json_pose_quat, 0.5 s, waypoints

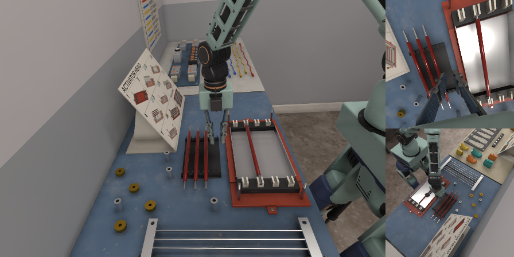R 430 -161 88, -1 1 -100, -100 1 1, 21. Base. Camera 450 459 564, 8 -82 -57, -100 -4 -8
{"arm": {"position": [0.430, -0.161, 0.088], "rotation": [0.002, 0.703, -0.711, -0.006], "gripper": 0.021}, "base": [0.000, 0.000, 0.000]}

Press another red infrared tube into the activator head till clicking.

{"arm": {"position": [0.472, -0.161, 0.074], "rotation": [-0.001, 0.703, -0.711, -0.004]}}
